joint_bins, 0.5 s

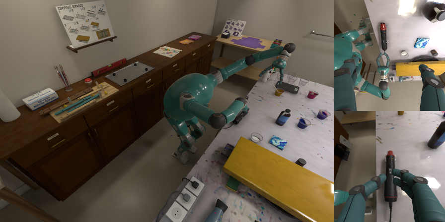R joints 133 57 -84 120 100 -38 97, 423 106 148, 4 70 -71, 100 -7 -1, 13, tips 0 -15 146, 12 14 148, -12 15 148. L joints 148 85 -78 67 -45 115 27, 494 303 369, -6 -50 -86, 99 -14 1, 126, tips 0 75 145, 12 -74 147, -12 -74 147. Torso joints 307. Base. Camera 574 -1039 1007, -47 57 -67, 77 64 0

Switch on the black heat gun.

124 128 122 133 112 134 140 148 128 117 127 128 140 126 128 140 126 128 128 128 128 128 128 128 255 128 128 128 128 128 128 128 128 128 128 128 128 128
